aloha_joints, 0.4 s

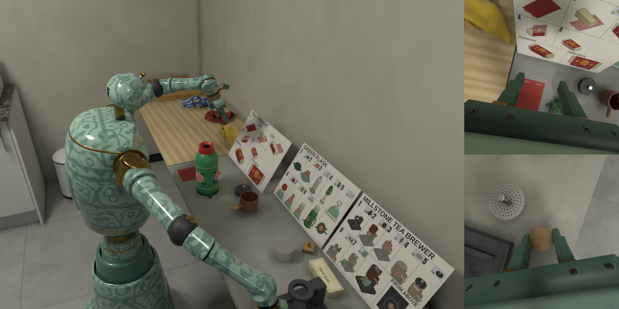R joints 76 75 -107 44 -89 43 21, 399 -791 801, 21 -37 -91, -86 -50 0, 36. L joints 107 45 -84 89 -134 105 14, 612 272 1073, 37 2 -93, 6 -100 0, 58. Torso joints 295. Base. Camera -28 -1382 1908, 33 79 -51, 92 -38 1
[1.861, 0.793, -1.472, 1.552, -2.330, 1.825, 0.238, 0.53, 1.326, 1.317, -1.868, 0.763, -1.560, 0.747, 0.361, 0.33, 0.295, 0.000, 0.000, 0.000]

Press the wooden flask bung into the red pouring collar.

[1.861, 0.794, -1.471, 1.554, -2.330, 1.825, 0.238, 0.53, 1.466, 1.430, -1.872, 0.954, -1.757, 0.837, 0.404, 0.24, 0.295, 0.000, 0.000, 0.000]
